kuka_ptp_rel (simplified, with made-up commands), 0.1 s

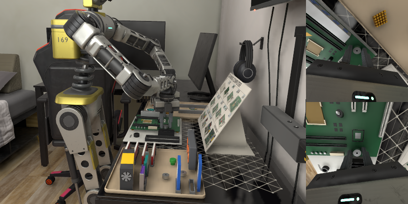R joints 48 16 -81 90 50 -86 -32, 372 -16 799, 0 0 -100, 97 24 0, 29. L joints 66 40 -104 102 -115 66 8, 376 160 799, 0 0 -100, 87 48 0, 29. Torso joints 478. Base. Camera 392 -1267 1228, -6 97 -25, 100 7 2

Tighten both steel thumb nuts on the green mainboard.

R: PTP_REL {A1 2.13, A2 0.17, A3 -2.71, A4 0.03, A5 1.91, A6 1.67, A7 -10.23}
L: PTP_REL {A1 -1.35, A2 0.27, A3 1.66, A4 0.04, A5 -0.71, A6 0.85, A7 11.03}
